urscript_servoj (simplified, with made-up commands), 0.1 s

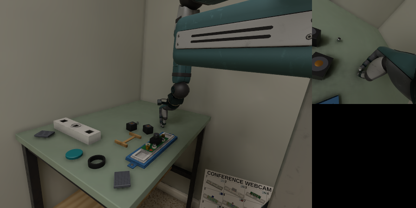R joints 14 73 112 -42 6, 507 -89 815, 2 6 -100, 95 -31 0, 2, tips 15 33 124, 16 55 126, 7 43 68. Torso joints 832. Base. Camera -107 387 1133, 79 -55 -26, -55 -83 8
servoj([0.2368, 1.2769, 1.9565, -0.7387, 0.0972])
rq_move(251)
set_thumb([0.015, 0.033, 0.124])
set_index([0.016, 0.055, 0.126])
set_middle([0.007, 0.043, 0.068])
set_torso([0.832])
set_base([0.000, 0.000, 0.0000])

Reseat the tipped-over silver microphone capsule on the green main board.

servoj([0.2489, 1.2896, 1.9618, -0.7721, 0.2439])
rq_move(255)
set_thumb([0.015, 0.037, 0.123])
set_index([0.016, 0.053, 0.125])
set_middle([0.006, 0.043, 0.068])
set_base([0.000, 0.000, 0.0002])
